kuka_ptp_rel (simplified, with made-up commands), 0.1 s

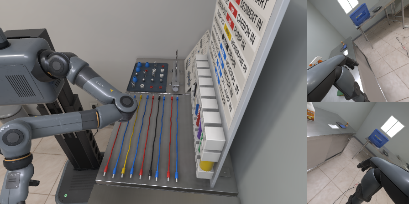R joints 29 57 -32 135 36 -90 61, 528 -169 210, -1 0 -100, 100 0 -1, 96, tips 17 -13 122, 29 106 123, 6 107 125, -18 107 121. L joints 29 58 -33 134 37 -90 61, 527 172 207, -2 1 -100, -100 1 2, 96, tips 17 13 122, 29 -106 123, 6 -107 125, -18 -107 121. Torso joints 769. Base. Camera 763 552 791, -74 2 -67, 5 100 -3

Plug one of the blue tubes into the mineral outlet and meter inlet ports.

R: PTP_REL {A1 0.88, A2 -0.65, A3 -0.70, A4 -1.79, A5 0.13, A6 0.47, A7 -0.56}
L: PTP_REL {A1 0.76, A2 -0.59, A3 -0.60, A4 -1.78, A5 0.17, A6 0.55, A7 -0.62}
SET_base({forward -0.8, left 0.0, turn_left 0.26})
